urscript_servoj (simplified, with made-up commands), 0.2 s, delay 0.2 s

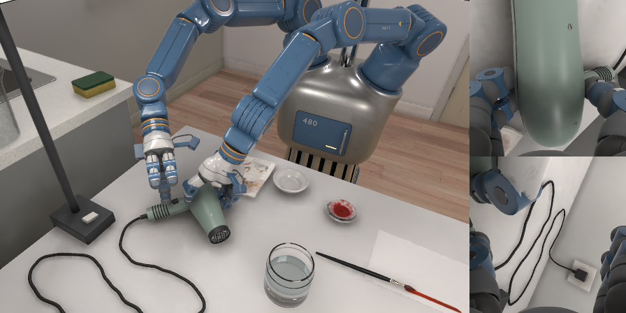R joints 24 67 22 55 29 32 -93, 747 -185 119, 62 58 -52, 37 36 85, 115, tips 0 -70 117, 15 70 117, -15 70 117. L joints -36 86 -42 49 49 38 143, 668 -133 47, 37 -30 -88, 73 -49 47, 61, tips 0 45 116, 15 -38 117, -16 -40 117. Torso joints 115. Camera 1111 159 583, -70 -36 -62, -47 88 2
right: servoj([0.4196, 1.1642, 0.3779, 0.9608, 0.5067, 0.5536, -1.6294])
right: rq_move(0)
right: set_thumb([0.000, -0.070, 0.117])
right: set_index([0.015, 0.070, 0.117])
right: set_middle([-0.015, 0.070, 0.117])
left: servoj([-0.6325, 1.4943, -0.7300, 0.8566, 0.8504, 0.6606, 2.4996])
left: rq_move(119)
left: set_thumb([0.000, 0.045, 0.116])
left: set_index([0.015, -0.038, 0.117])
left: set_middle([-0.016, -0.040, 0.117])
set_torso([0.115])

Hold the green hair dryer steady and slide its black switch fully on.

right: servoj([0.4385, 1.1428, 0.4049, 1.0417, 0.5188, 0.5051, -1.6567])
right: set_thumb([0.000, -0.073, 0.116])
left: servoj([-0.6262, 1.5108, -0.7406, 0.8198, 0.8432, 0.6805, 2.5207])
left: rq_move(152)
left: set_thumb([0.000, 0.024, 0.111])
left: set_index([0.015, -0.021, 0.112])
left: set_middle([-0.015, -0.023, 0.113])
